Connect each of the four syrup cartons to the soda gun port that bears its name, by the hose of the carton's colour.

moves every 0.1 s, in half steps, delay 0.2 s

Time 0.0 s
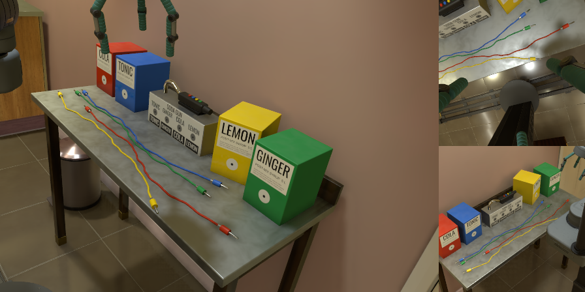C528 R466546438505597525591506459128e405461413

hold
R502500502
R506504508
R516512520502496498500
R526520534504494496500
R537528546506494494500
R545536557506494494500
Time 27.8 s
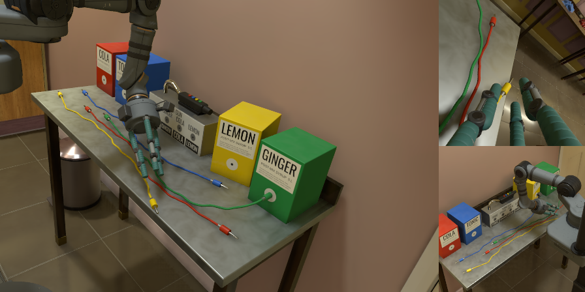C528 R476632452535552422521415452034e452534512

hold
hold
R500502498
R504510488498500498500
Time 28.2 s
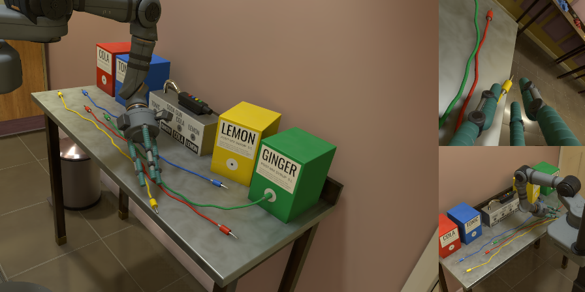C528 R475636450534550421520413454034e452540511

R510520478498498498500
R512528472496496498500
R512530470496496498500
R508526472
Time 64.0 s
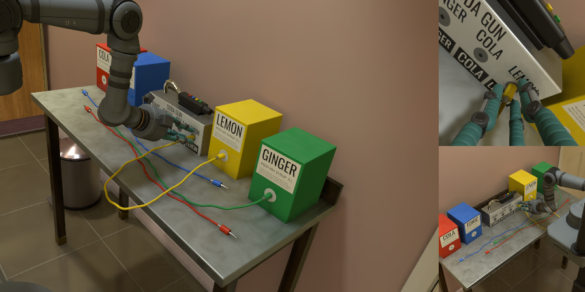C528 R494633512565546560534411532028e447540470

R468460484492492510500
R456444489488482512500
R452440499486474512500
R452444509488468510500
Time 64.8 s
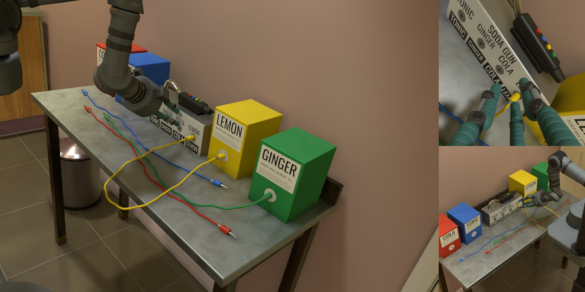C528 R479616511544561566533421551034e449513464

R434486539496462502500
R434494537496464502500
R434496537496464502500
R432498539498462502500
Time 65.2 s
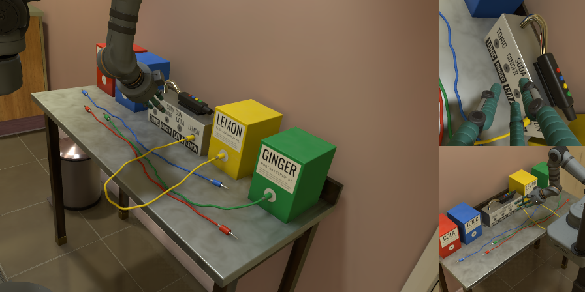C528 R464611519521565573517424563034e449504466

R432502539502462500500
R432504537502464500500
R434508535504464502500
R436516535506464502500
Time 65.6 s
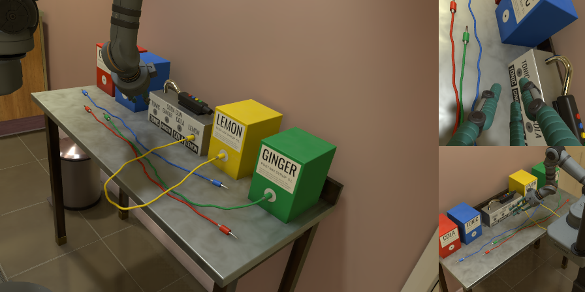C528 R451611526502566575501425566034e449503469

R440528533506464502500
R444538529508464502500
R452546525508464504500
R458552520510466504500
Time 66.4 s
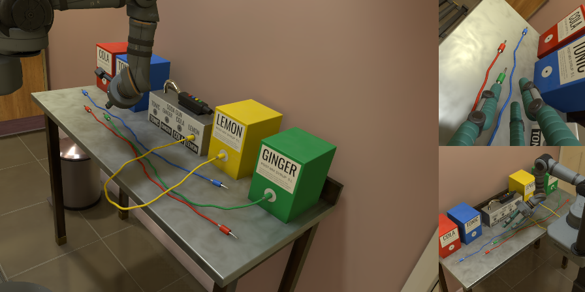C528 R427626539460556572473417549034e456525483

R490522514506498502500
hold
hold
hold
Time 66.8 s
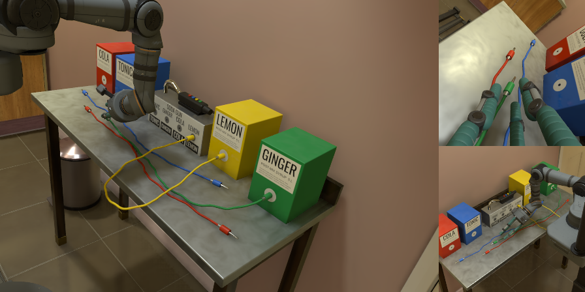C528 R423636543450549572472413540034e457541487

R500500500
R498504504
R496512518
R492522530500498502500
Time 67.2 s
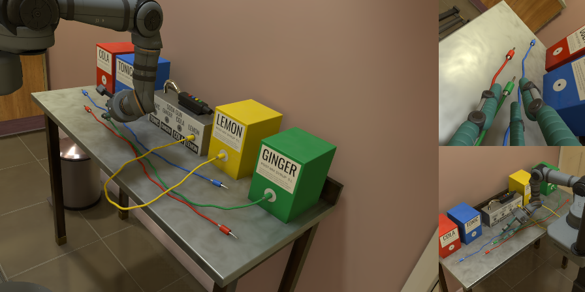C528 R423636543451549572472413540034e457540487

R488530536e482536520
R486532536500498500500
R488526528
R492520518
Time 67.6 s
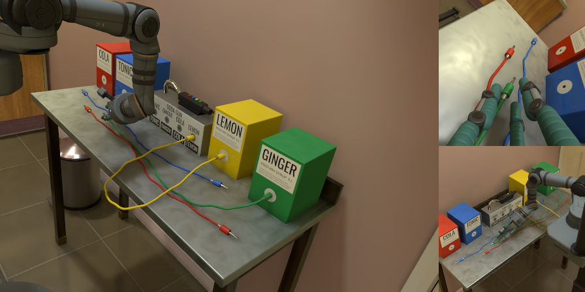C528 R420642551449548571472412540034e454547492

R496512510
R500508502500502500476
R500510502
R500512502
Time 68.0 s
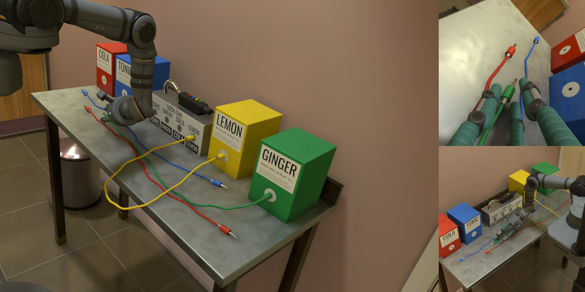C528 R419644553449548571472412539034e453550493

hold
hold
hold
hold
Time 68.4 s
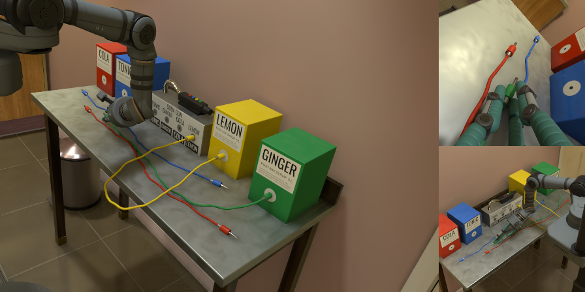C528 R419645553449548571473412539020e453551493

hold
hold
R510500488496500496500
R522494472492502494500
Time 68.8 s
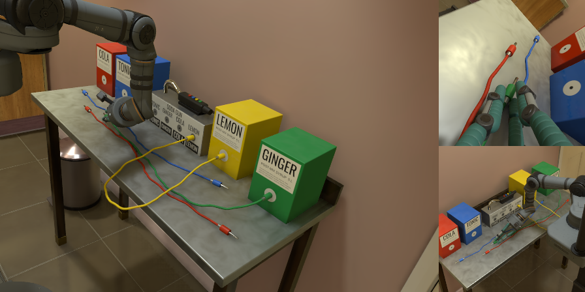C528 R419645553449548572473412540019e453551493

R532482460490514494500
R536468458488526494500
R532460464488532494500
R528460472492534496500
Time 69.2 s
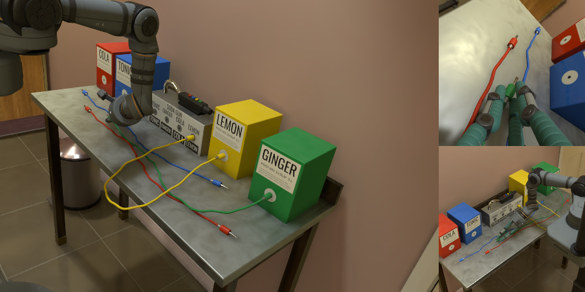C528 R425642547457554572472416547019e454545491

R526458478494536498500
R526454482494538498500
R524450484494538498500e452442487
R522450488496538500500
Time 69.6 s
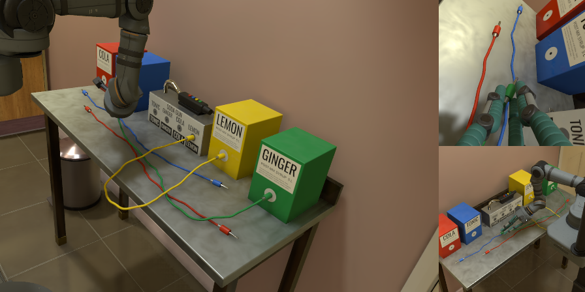C528 R432632540481561577486421559019e448528487

R522448490498538500500
R524450492498536500500
R528452492500536500500
R532456490502538500500
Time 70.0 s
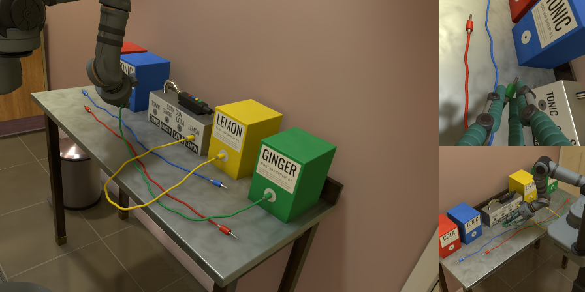C528 R436622538501563578501422563019e439518486

R540470486502538498500
R548490483502538498500
R548514485504538498500
R544532485506538498500
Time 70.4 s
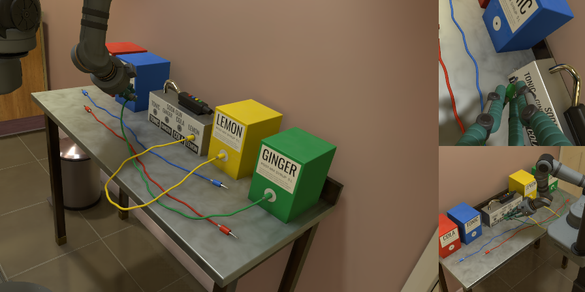C528 R445614534525562574520422559019e428509484

R534542484506538496500
R528546486506538494500
R526544492506534494500
R524542498506530494500
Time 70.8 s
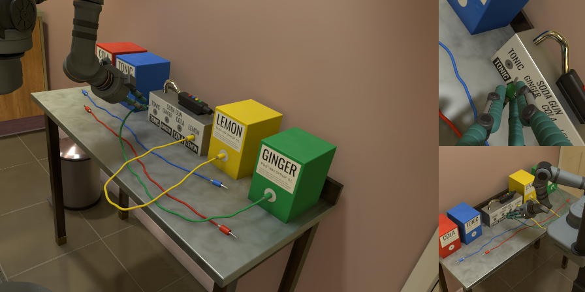C528 R452621531544559568532419549019e423517486

R524542500508526494500
R524538504508520492500
R522530508506512494500
R518524510504504496500
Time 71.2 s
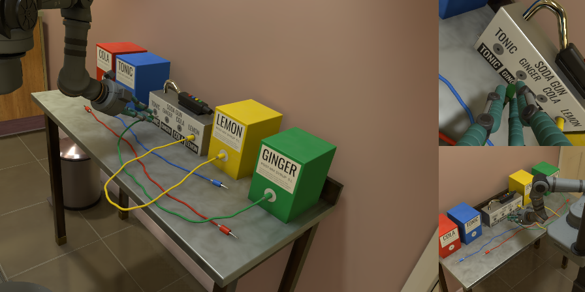C528 R459630531562551559537414536019e414534491

R510514508
hold
R500500500500500500500
hold
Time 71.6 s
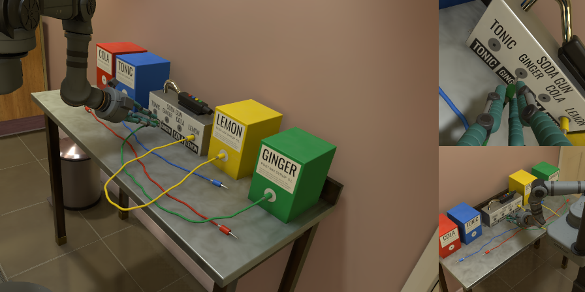C528 R461634532564549559536413533019e414539491

hold
hold
R502498502
R506498504498502500500
R508498506
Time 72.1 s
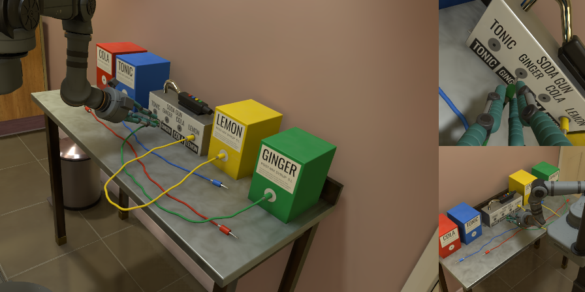C528 R461634532564549559536413533019e414539491

R506498506
R506498506500500502500
R506496506500502502500
R506498506
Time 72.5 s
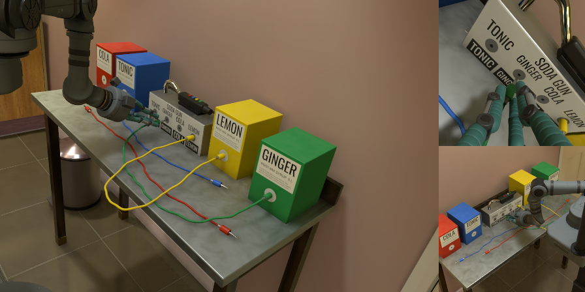C528 R463633533565550558536413534019e415538492

R508500506
R508500506
R508500506
R508500506
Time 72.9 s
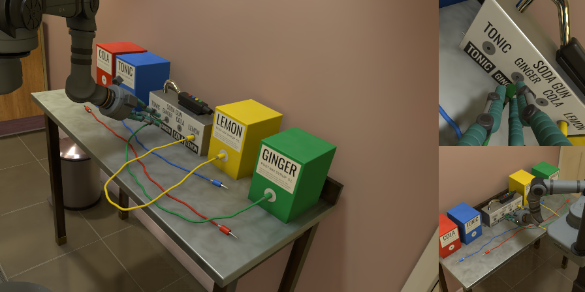C528 R464633535565550557537414533019e417537493

R508500508
R508500508
R510500508
R512500510
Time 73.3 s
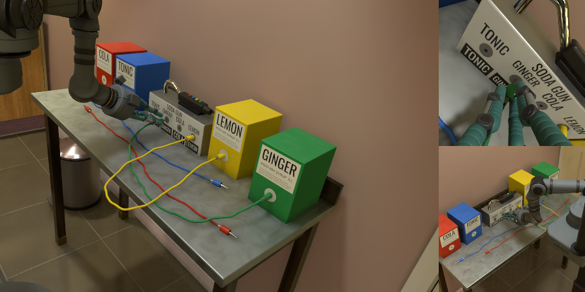C528 R466633536565550557538414534019e418537493

R512500510
R510500510502500498500
R512498512
R514498516504500498500
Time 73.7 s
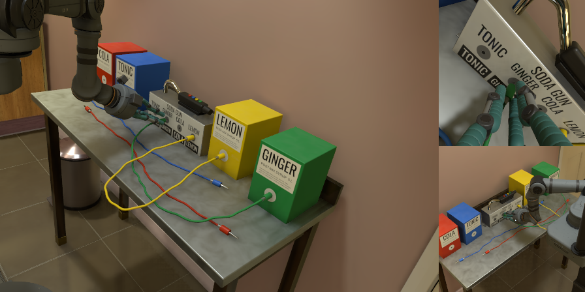C528 R467633537564551557538414534019e420537493

R516498518
R516498518504500496500
R516496520504500496500
R516496520
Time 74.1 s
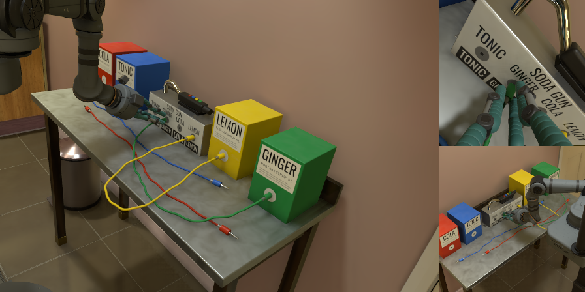C528 R468633539565550558537413533019e421538493

R516494520506500496500
R518494524
R522494526
R524494530508500494500
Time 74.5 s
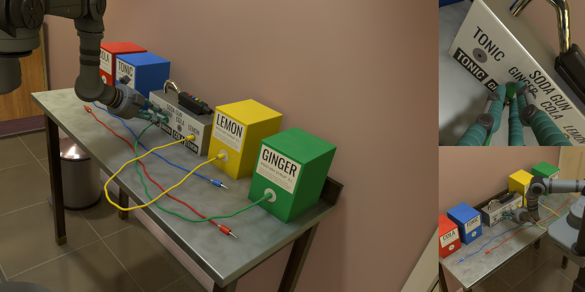C528 R469633539565549558537413533019e421538494

R528492534
R532492538
R506506506500500500500
R506506506500500500500
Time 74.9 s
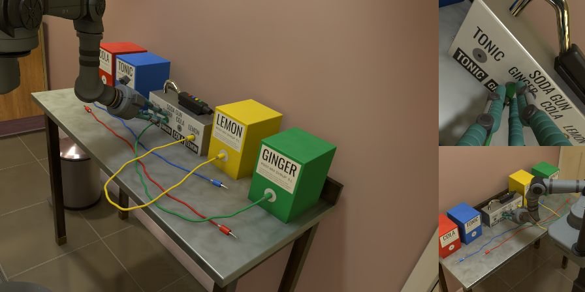C528 R469633539565549558537413533019e421538494

hold
hold
hold
hold
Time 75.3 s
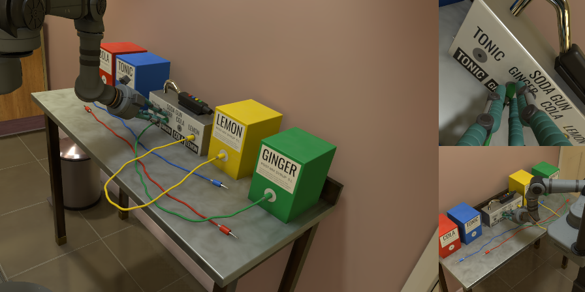C528 R469633539565549558537413533019e421538494

hold
R504504504
R500504500
R498504498
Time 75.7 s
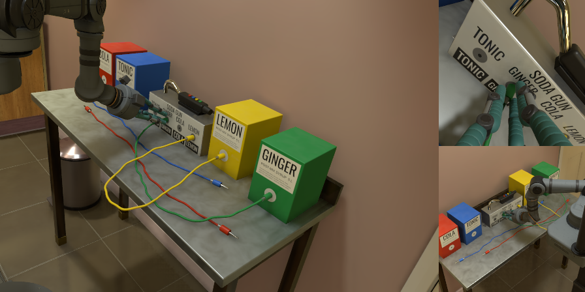C528 R469633539565549558537413533019e421538493

R496502496
hold
hold
hold
hold
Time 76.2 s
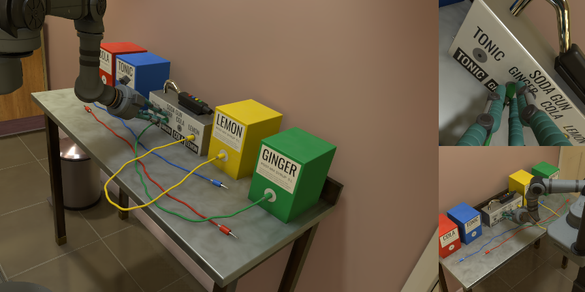C528 R469633539565549558536413533019e420538493

R500500500500500500500
hold
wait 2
R500500500500500500510
R500500500500500500509
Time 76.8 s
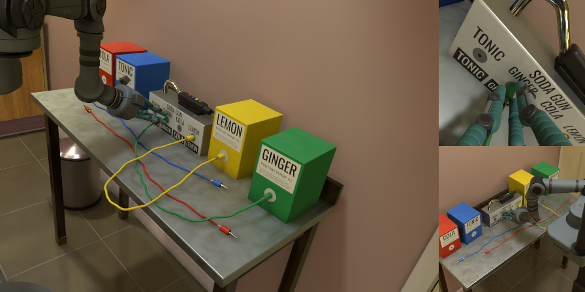C528 R469633539565549558536413533019e421538493

hold
hold
R496496498500500500506
R484482488498500504500
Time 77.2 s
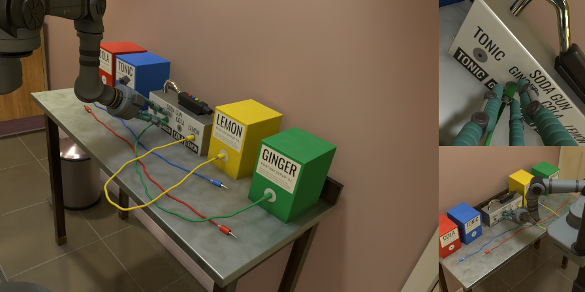C528 R469633539565549558536413533028e421538493

R470466484494496506500
R454444491490488510500
R444432505488478512500
R440436523488470510500
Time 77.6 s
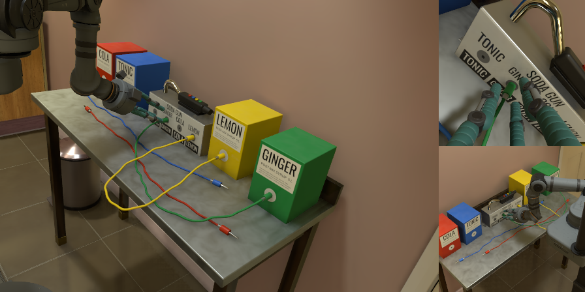C528 R464628537562553558538415536034e419532493

R440448537488464508500
R437460549490462506500
R433470555492462506500
R429480559494462504500
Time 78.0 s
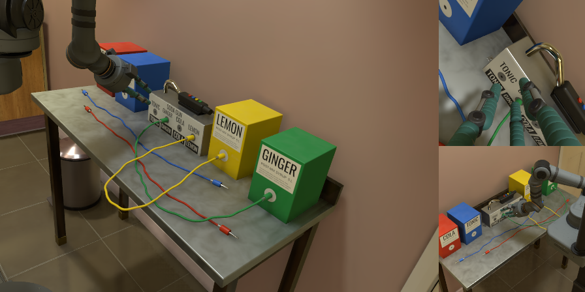C528 R451615542544562565534421552034e418512490

R427488559496462502500
R427494559496462502500
R427496559496460502500
R427498561500460502500
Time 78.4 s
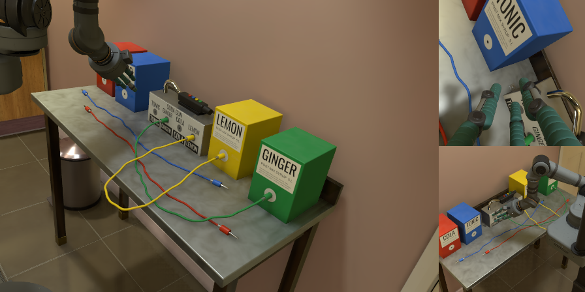C528 R435611554523566572520425563034e418505491

R427500559502462500500
R427502557502462500500
R427504557504462500500
R429508557506462502500
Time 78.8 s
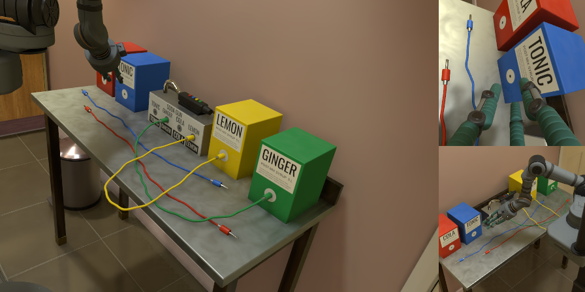C528 R419611567502566575501425566034e418504497

R431516555506462502500
R433524553508462504500
R435534549510462504500
R442548543510462506500
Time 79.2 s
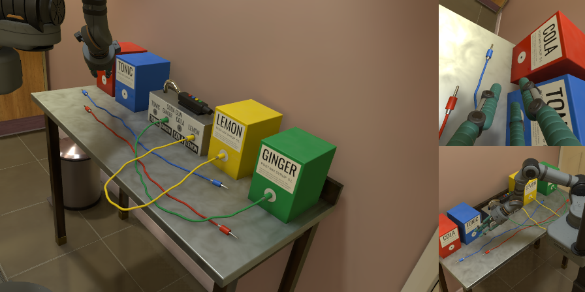C528 R404613580480563575483423561034e418510504

R450560541512464506500
R456570539516470510500
R462572534516476510500
R472558526512486508500
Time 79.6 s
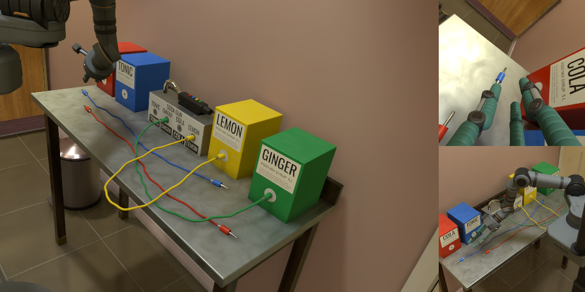C528 R392624589457556571471417548034e421525515

R482538520508494506500
R492518510
hold
R502500500
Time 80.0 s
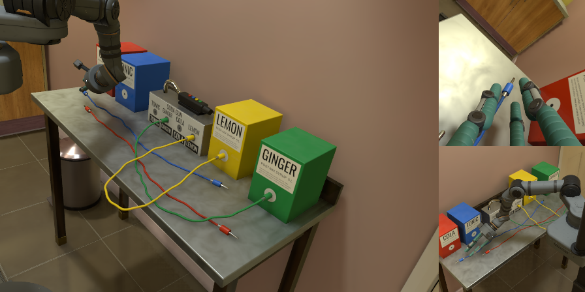C528 R386636595447548570471412538034e423545521

hold
hold
R496512514
R490522526
R486530532502502502500
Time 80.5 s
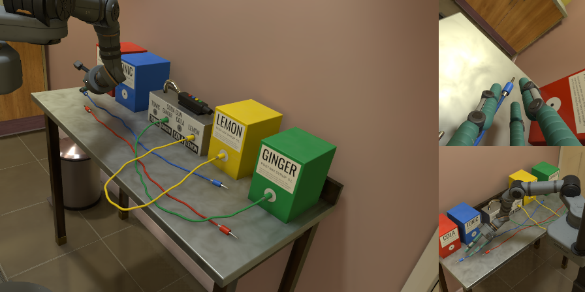C528 R386636595447548570471412538034e422546521

R486532532
R488526528
R490518520
R496514510
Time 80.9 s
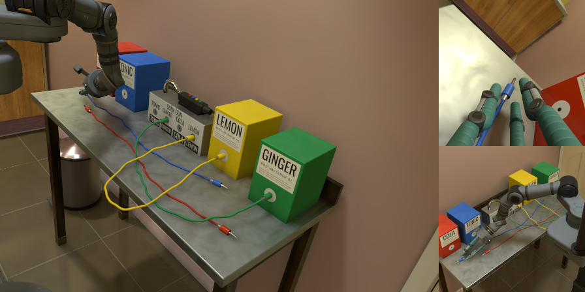C528 R383642602447546571473411537034e419556524

R500508504500500498476
R500510502
R502510502
R506508506
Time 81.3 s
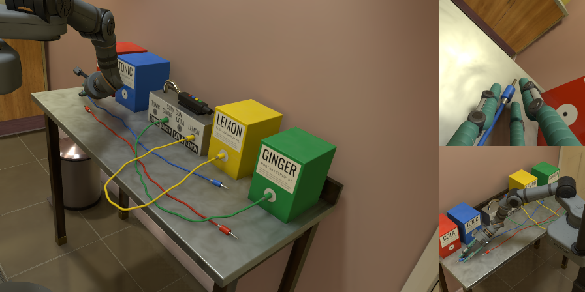C528 R382644604447546571472411537033e418558525

hold
R502506504500502500500
hold
hold
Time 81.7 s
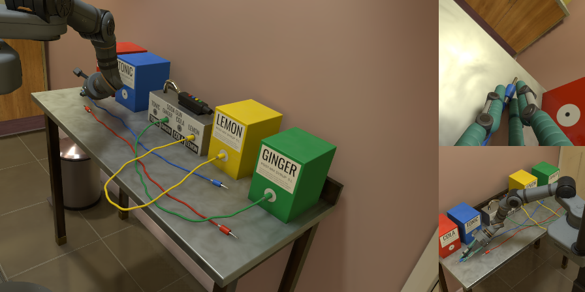C528 R382645604447546571472411537020e418558525

hold
hold
hold
hold
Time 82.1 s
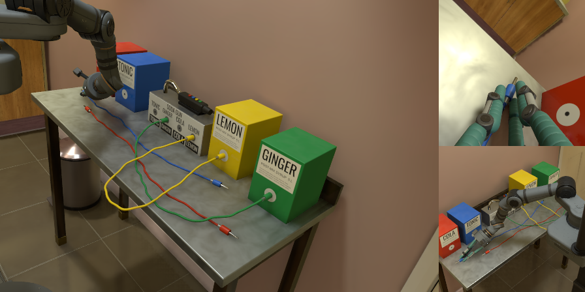C528 R382645604447546571473411537019e418558525

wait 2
R504488500496502496500
R508468496492504494500
R510446492490514494500
R512438486488524494500
R514440484490532494500
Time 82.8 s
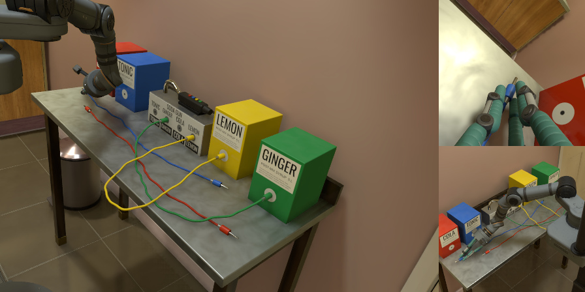C528 R383642604450550571471413540019e418552525

R516448486490536494500
R518452486492536496500e456436463
R520452484494536498500
R522452480496538500500
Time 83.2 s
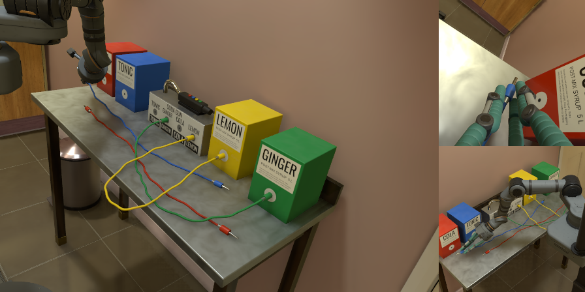C528 R386629601468557576478418553019e411533522

R524454480496538500500
R526460476496538498500
R528466470498538498500
R532478462500538500500
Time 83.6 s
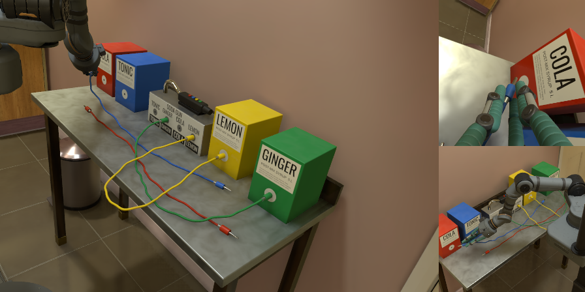C528 R392618596493561579495420560019e400518512

R534490458500538500500
R536500458502540498500
R536510458502540498500
R534522462504538496500
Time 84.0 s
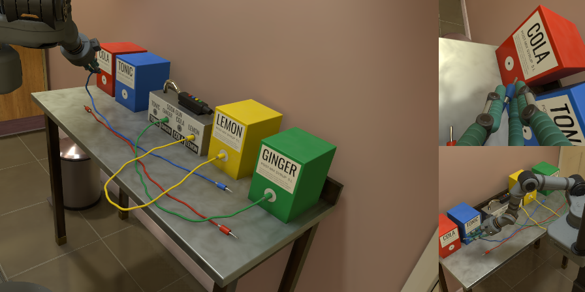C528 R397614588512561578510421560019e395514509

R532532468506538496500
R528540474506538496500
R524544480506538496500
R522542486508534494500
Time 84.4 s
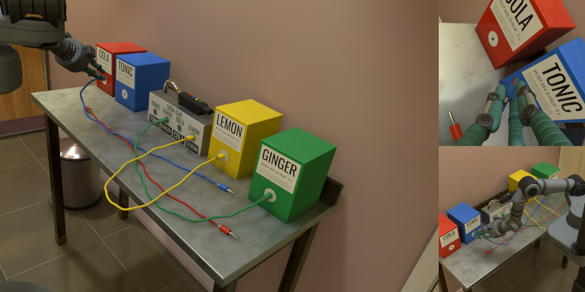C528 R405618580534559573525419553019e387518509

R520540490508530494500
R522540494508526494500
R522538500508520492500
R520530506506510492500
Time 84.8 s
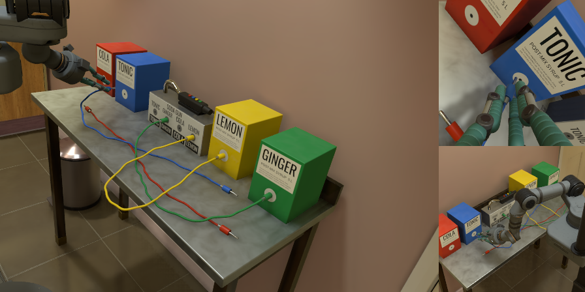C528 R409627576554554565535416541019e379531513

R518522510504504496500
R512512508
hold
hold
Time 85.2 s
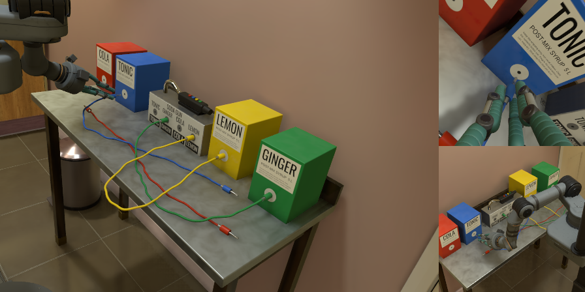C528 R414634578563548561534412534019e377543516

R500500500500500498500
R500500500
hold
hold
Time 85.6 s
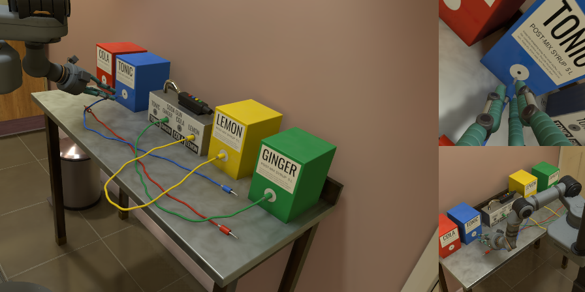C528 R414634578563548561534412534019e377543516

hold
R502498504
R506496508
R508496508502498500500
R508498508
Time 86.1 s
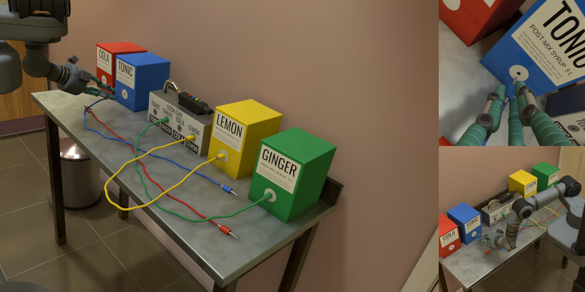C528 R415634578563547561534412534019e377543516

R506498508
R506500508
R506500508
R508500508
